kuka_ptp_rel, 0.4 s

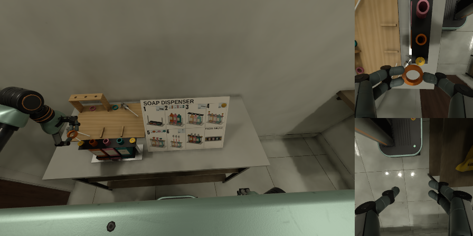R joints -58 31 134 17 -72 22, 128 -306 817, 0 0 -100, 100 0 0, 59, tips 0 -39 145, 12 38 146, -12 38 146. L joints 4 58 111 60 -104 16, 417 434 1009, 2 0 -100, -100 3 -2, 32, tips 0 24 129, 12 -25 130, -12 -25 130. Torso joints 796. Base. Camera 121 -9 1546, 56 -2 -83, -5 -100 0

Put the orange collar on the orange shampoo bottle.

R: PTP_REL {A1 0.05, A2 -0.30, A3 0.08, A4 -0.18, A5 -0.21, A6 -0.18}
R: GRIP(60.1)
L: PTP_REL {A1 -0.04, A2 0.09, A3 -0.17, A4 0.09, A5 0.16, A6 -0.13}
L: GRIP(17.2)
SET_base({forward -15.4, left -55.4, turn_left 0.01})
